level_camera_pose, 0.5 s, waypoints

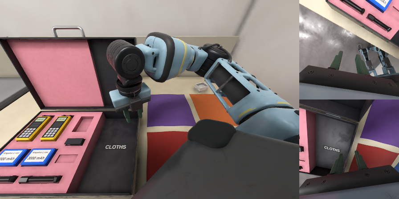R -57 292 230, -1 100 0, 88 1 47, 35. L -377 265 -82, 0 100 1, 97 0 26, 40. Base. Head -40 42. Camera 430, 0 67 74, 100 0 0
R486573308499600500588501547035 L406566229500600501597500526040 B500500500 E500500

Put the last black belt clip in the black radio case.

R503573315500600500599500513035 E501500
